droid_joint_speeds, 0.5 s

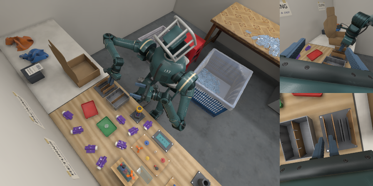R joints 88 61 -76 130 -106 91 68, 427 -220 106, 43 0 -90, 0 -100 0, 14. L joints 44 30 -24 137 -118 58 -7, 401 12 277, 47 -88 -7, -84 -42 -34, 110. Torso joints 265. Base. Camera 784 319 1098, -41 -28 -87, -71 70 11

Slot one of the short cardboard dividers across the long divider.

[-0.08, 0.01, -0.14, 0.02, -0.15, -0.11, 0.04, 0.88, 0.00, 0.00, 0.00, 0.00, 0.00, 0.00, 0.00, 0.00, 0.000, 0.000, 0.000, 0.000]
